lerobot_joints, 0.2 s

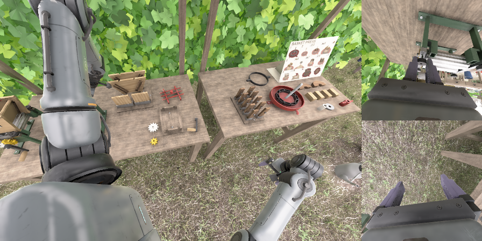R joints 39 -7 -7 62 -5 -102 15, 627 -132 62, 0 0 -100, 0 100 0, 94. L joints -34 132 -68 100 -22 20 -103, -17 768 178, -56 22 -80, -36 -93 -1, 24. Torso joints 478. Base. Head 57 60. Camera 196 56 744, 27 42 -87, 84 -54 0
{"right_j1.pos": 38.8, "right_j2.pos": -7.1, "right_j3.pos": -7.0, "right_j4.pos": 62.5, "right_j5.pos": -5.3, "right_j6.pos": -101.8, "right_j7.pos": 15.1, "right_grip.pos": 100, "left_j1.pos": -34.2, "left_j2.pos": 131.6, "left_j3.pos": -67.5, "left_j4.pos": 100.0, "left_j5.pos": -21.9, "left_j6.pos": 19.6, "left_j7.pos": -103.4, "left_grip.pos": 25, "t1.pos": 477.7, "forward.pos": 0.0, "left.pos": 0.0, "turn_left.pos": 0.0, "pan.pos": 57.3, "tilt.pos": 60.2}

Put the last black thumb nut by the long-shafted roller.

{"right_j1.pos": 38.7, "right_j2.pos": -7.1, "right_j3.pos": -7.0, "right_j4.pos": 62.5, "right_j5.pos": -5.3, "right_j6.pos": -101.8, "right_j7.pos": 15.1, "right_grip.pos": 100, "left_j1.pos": -33.9, "left_j2.pos": 131.5, "left_j3.pos": -67.8, "left_j4.pos": 100.1, "left_j5.pos": -21.6, "left_j6.pos": 19.5, "left_j7.pos": -103.5, "left_grip.pos": 0, "t1.pos": 477.6, "forward.pos": 0.1, "left.pos": -0.1, "turn_left.pos": 0.0, "pan.pos": 57.2, "tilt.pos": 60.2}
